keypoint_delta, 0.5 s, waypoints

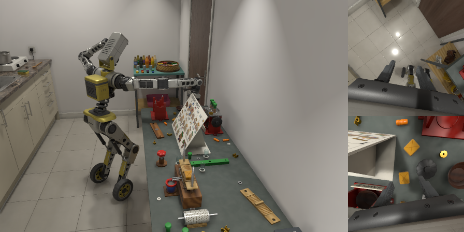R 149 789 1824, -20 97 -11, -47 0 88, 66. L -560 579 2321, 19 96 22, 76 0 -65, 57. Base. Camera 911, 1 43 90, 100 -2 0

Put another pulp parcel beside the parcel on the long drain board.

R513565488482499500502499509 L500500500 B500500500
